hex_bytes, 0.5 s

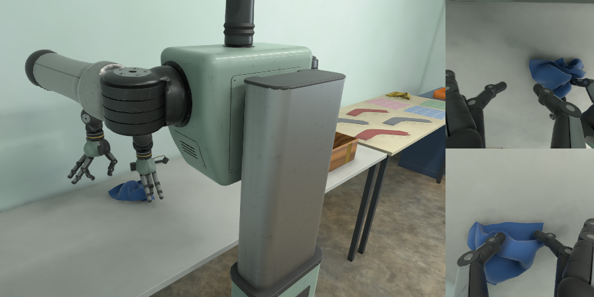R -299 658 1058, 1 100 -2, 51 -2 -86, 49, tips 0 -34 145, 23 103 129, 0 32 146, -23 103 129. L -461 565 1012, -2 100 -2, 81 3 59, 46, tips 0 33 145, 23 -102 129, 0 -30 146, -23 -99 133. Base. Camera 684, 1 41 91, 100 -2 0

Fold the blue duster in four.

8077FC8438008008009B8800800800800800800800800800800800800800800800800800800A34800800800800800800800800800800800800800800800
